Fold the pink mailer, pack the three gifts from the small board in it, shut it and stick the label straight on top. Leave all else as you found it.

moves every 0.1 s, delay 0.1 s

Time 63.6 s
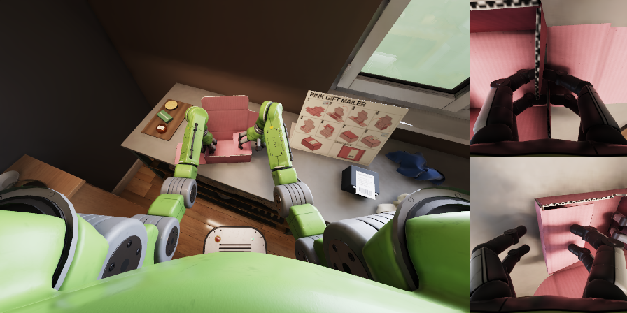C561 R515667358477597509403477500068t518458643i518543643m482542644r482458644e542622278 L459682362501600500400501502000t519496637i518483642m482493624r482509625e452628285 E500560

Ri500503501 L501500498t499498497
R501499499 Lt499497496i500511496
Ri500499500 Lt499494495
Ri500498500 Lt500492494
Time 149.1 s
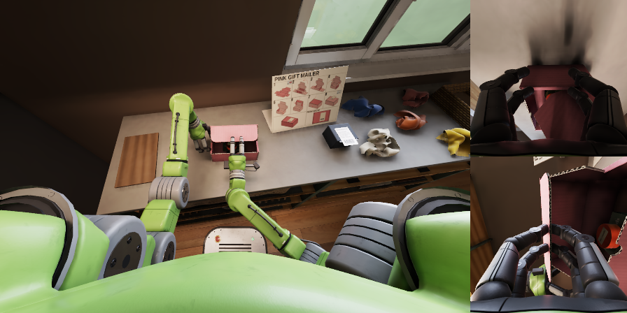C561 R500640348500491600500600509000t518495646i518507646m482507646r482495645e556641235 L462661359520598502500498600060t519538646i518462647m482466646r482543647e448618284 E500560

Rt500524485m500462473r500534477 Lm500490502
Rt500519489i500472482m500470481r500527484 Lm500489502r500494501
R498502502497501500500t500507497i500490495m500489495r500510496
R498501501495501500500t500499500i500501500m500501500r500500501 Lm500488502r500493501
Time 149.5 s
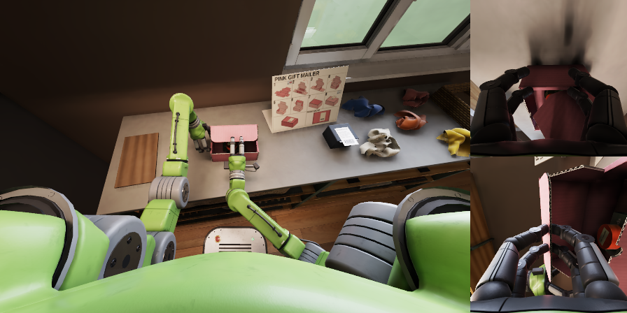C561 R499640348500491600499600509000t519494646i518508646m482507647r482494646e556641235 L462661359520598502500498600060t519538646i518462647m482465646r482542647e448618284 E500560

R499500499494500500500t500499500i500501500m500501500r500499500 Lm500488502r500492500
R499498498494500500500t500499500i500501500m500501500r500499500 Lm500487502
R499497496494501500500t500498499i500501499m500501499r500499499 Lm500487502r500492500
R499495494493501500500t500495499i500505499m500506499r500495499 Lm500487502r500492500
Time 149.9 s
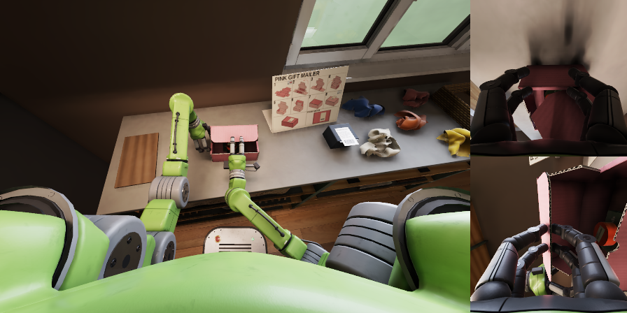C561 R499639347501499600499600501003t519491646i518510647m482509647r482491646e557640234 L462661359520598501500498600060t519538646i518462647m482464646r482540647e449618283 E500560

R500489490490500500500t500488500i500511500m500511500r500488500 Lm500487502r500492500
R500483486485500500500t500481500i500515501m500515501r500481500 Lm500487502r500492500
R500477483478501499500t500477499i500518500m500518500r500475499
R500474482473500499500t500483500i500518500m500518500r500479500
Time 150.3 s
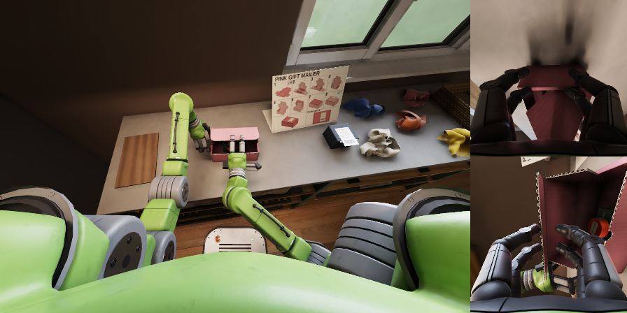C561 R500633341501521598499598479036t519472646i518524647m482524647r482473646e558637234 L462661359520598501500499600060t519538646i518462647m482462646r482538646e448617284 E500560

R499478484470500500500t500492501i500512500r500490501
R499483488471500500500t500498501m500507500r500498501
R499490493481500500500
hold
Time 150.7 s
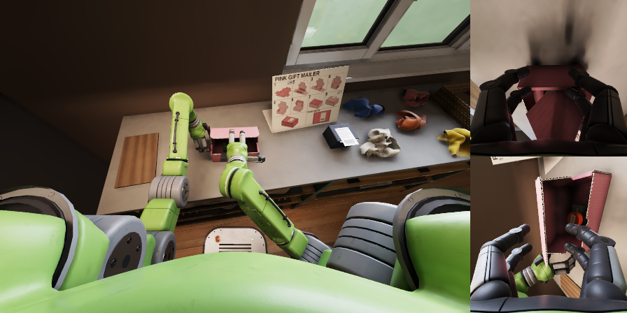C561 R499626335501555583500583445056t519464647i518535647m482536647r482463647e550631240 L463661359521598501500499600060t519538646i518462647m482461647r482537646e449617283 E500560

R500500499
hold
R500498501498500500500
R499488507491500500500
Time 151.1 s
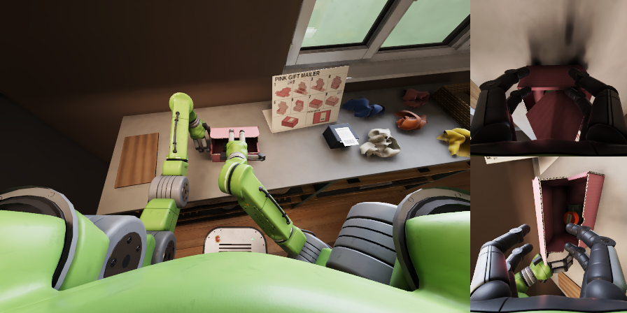C561 R499626335501557582500582443056t519464647i518535647m482536647r482464647e549630241 L462661359520598501500499600060t519538646i518462647m482462647r482538646e448617284 E500560

R498477513485499500500
R497476515481499500500
R496481516480499500500
R494487517480499500500 Lr500495500
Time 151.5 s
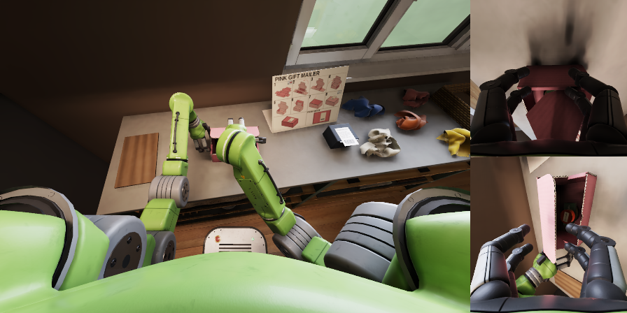C561 R498618341500577564501564423056t519464647i518536647m482536647r482464647e536619255 L463661359520598501500499600060t519538646i518462647m482462647r482537646e449617284 E500560

R493494518481499500500 Lr500495501
R492499519481500500500
R491502519480500500500 Lm500489501r500496501
R493504517481500500500
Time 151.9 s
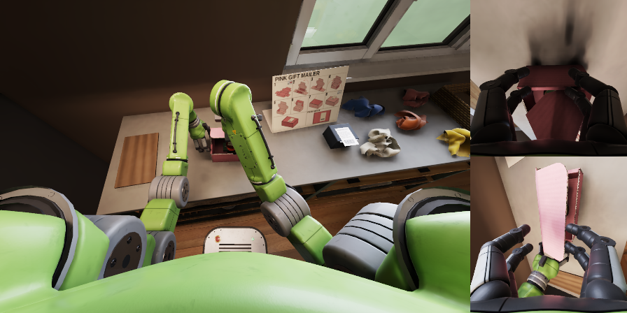C561 R495617348500590543501543410056t519464647i518536647m482536647r482464647e530608267 L462661359520598501500499600060t519538646i518462647m482461647r482537647e449617283 E500560

R496508515482500500500
R499519512484500500500 Lm500490501
R500529508487500500500 Lr500497500
R501529500496500500500e502510499
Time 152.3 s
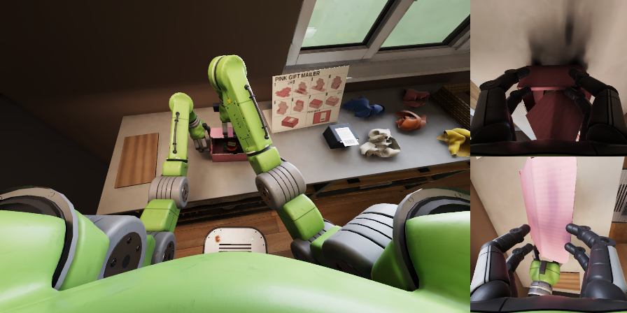C561 R493625353501599515501515401056t519464647i518536647m482536647r482464647e526597282 L463661359521598501500498600060t519538646i518462647m482461646r482537647e449618283 E500560

R501524493505500501500
R501523489512500501500 Lr500498501
R501523489516500500500 Lm500491502r500498501
R501522493516500500500 Lr500498501
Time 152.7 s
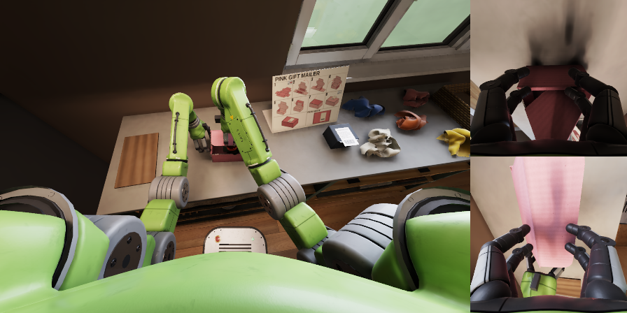C561 R493635350500596529501529404056t519464647i518536647m482537647r482464647e529609273 L462661359521598501500499600060t519538646i518462647m482462646r482538647e449618283 E500560

R500521498514500500500
R500519502512500500500
R500517506510500500500m500498500
R500515511509500500500 Lr500497500
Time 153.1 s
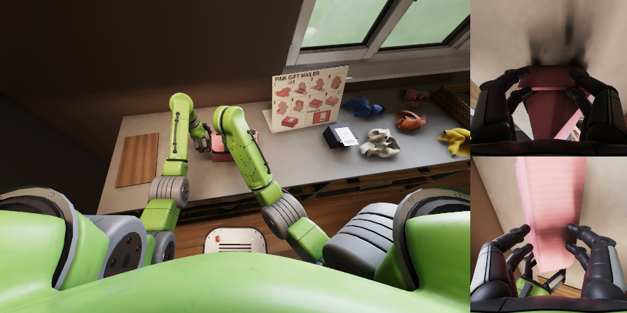C561 R493642351499589545501545411056t519464647i518536647m482538647r482464647e532620265 L463661359521598501500499600060t519538646i518462647m482462647r482538647e449618284 E500560

R500515513507500500500m500497500
R500515511505500500500
R501516507504500500500m500497500
R501516502
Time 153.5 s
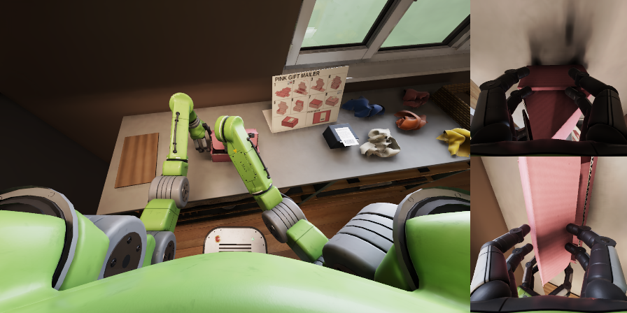C561 R493648355499586551501551414056t519464647i518536647m482536646r482464647e533624264 L463661359521598501500499600060t519538646i518462647m482462647r482538646e449617284 E500560

R501514498
R500514496
R500513496t500501500 Lm500489501
R501511496t500502500
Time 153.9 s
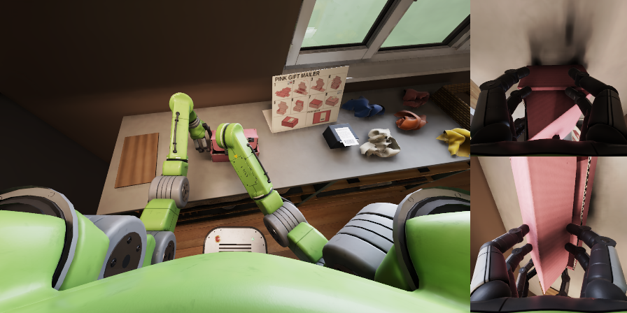C561 R493653354499585553501553415058t519462647i518537647m482537647r482463647e534626262 L462661359521598501500499600060t519538646i518462647m482462646r482538646e449618284 E500560

R501509495499500499500i500498500m500497500r500502500
R500506494497500499500t500506499i500491499m500490499r500509499
R500502494496501500500t500507499i500490499r500510499 Lm500489502
R501501494495501500500 Lr500498501
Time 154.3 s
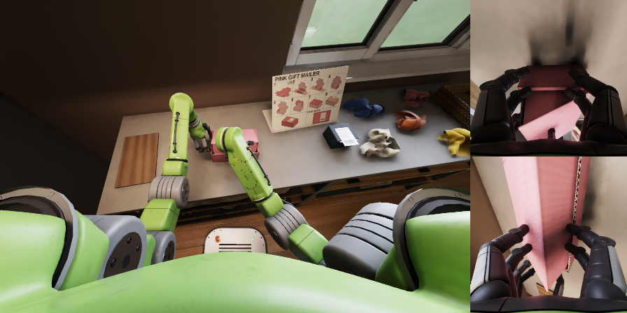C561 R493655352499586551501551414055t519463647i518534647m482535647r482463647e535627260 L463661359521598501500499600060t519538646i518462647m482462646r482538646e449618283 E500560

R501501493492500500500i500496499
R500503493487500500500t500507499i500495499m500494499r500510498
R500506494483500500500t500507499i500495499m500495499
R500507495481500499500t500505500i500497500m500497500r500507499
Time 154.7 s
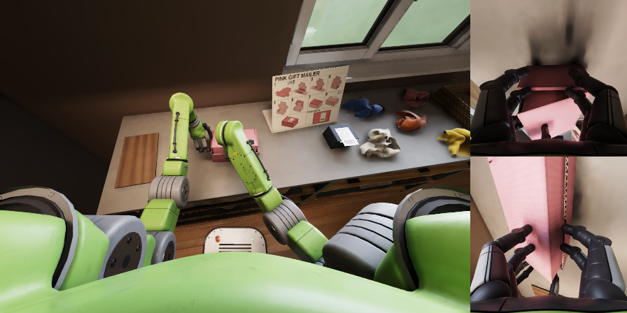C561 R493656349500593538501538407042t519469646i518527645m482527646r482469646e533624263 L462661359521598501500499600060t519538646i518462647m482462646r482538646e449618283 E500560

R500507497481500499500t500502500i500500501m500500501r500504500
R500506498482500500500t500495501i500507501m500507501r500497501
R500506499482500500500t500497501m500506501r500498501 Lr500499501
R500506500483499500500t500493501i500510501m500510501r500493501
